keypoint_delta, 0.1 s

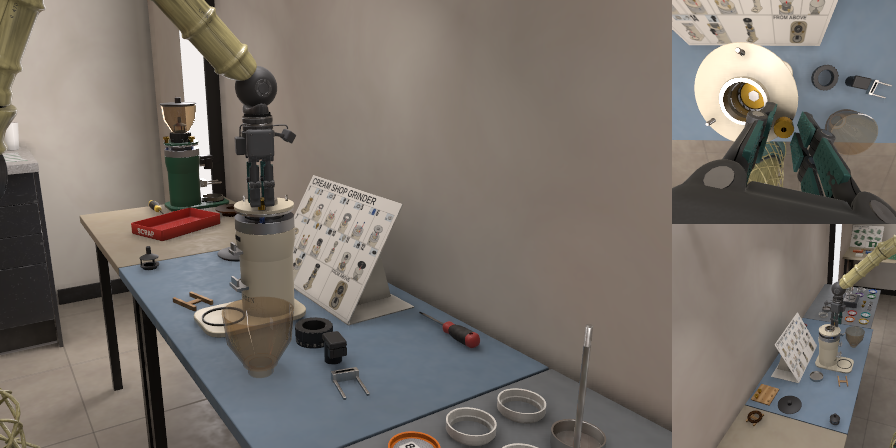R -166 293 1288, 0 100 1, 25 1 -97, 31. Base. Camera 594, 0 27 96, 100 1 0

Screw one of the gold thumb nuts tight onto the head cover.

R500500500507499471492499531 B500500500
